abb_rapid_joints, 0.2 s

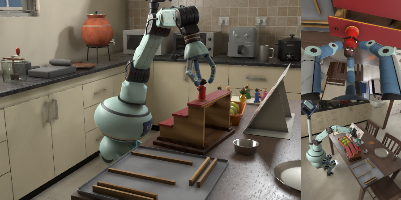R joints 55 32 50 20 75 -111, 439 -503 1014, 29 -13 -95, 56 82 6, 39, tips 0 -28 147, 24 13 147, -24 13 147. Torso joints 106. Base. Camera 709 -1805 1261, -34 91 -24, 94 34 -1
MoveAbsJ [55.5,32.4,49.8,20.1,74.6,-111.1], vmax, fine, tool0;
g_MoveTo 38.7;
Set_thumb [0.0,-28.2,146.7];
Set_index [23.5,13.5,146.6];
Set_middle [-23.5,12.9,146.7];
Set_torso [105.7];
Set_base [0.0,0.0,0.0];

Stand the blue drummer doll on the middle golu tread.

MoveAbsJ [55.7,32.3,48.6,20.1,75.8,-110.9], vmax, fine, tool0;
g_MoveTo 42.4;
Set_thumb [0.0,-30.7,146.7];
Set_index [26.9,15.2,146.6];
Set_middle [-26.9,15.2,146.7];
Set_base [0.0,-0.2,0.0];
